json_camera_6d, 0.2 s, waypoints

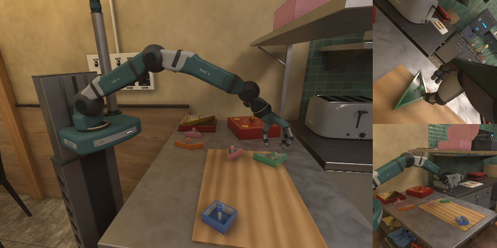R 343 77 751, 4 95 31, 99 1 -15, 39, tips 16 19 124, 21 74 126, 4 74 126. Base. Camera 431, -4 -95 -32
{"arm": {"position": [0.343, 0.077, 0.751], "rotation": [0.144, -0.315, 0.938, 0.989, 0.007, -0.150], "gripper": 0.039, "thumb": [0.016, 0.019, 0.124], "index": [0.021, 0.074, 0.126], "middle": [0.004, 0.074, 0.126]}, "base": [0.000, 0.000, 0.000]}

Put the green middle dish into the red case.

{"arm": {"position": [0.344, 0.078, 0.748], "rotation": [0.145, -0.312, 0.939, 0.989, 0.005, -0.151], "gripper": 0.039, "thumb": [0.015, 0.019, 0.124], "index": [0.021, 0.074, 0.126], "middle": [0.004, 0.074, 0.126]}, "base": [0.000, 0.000, 0.000]}
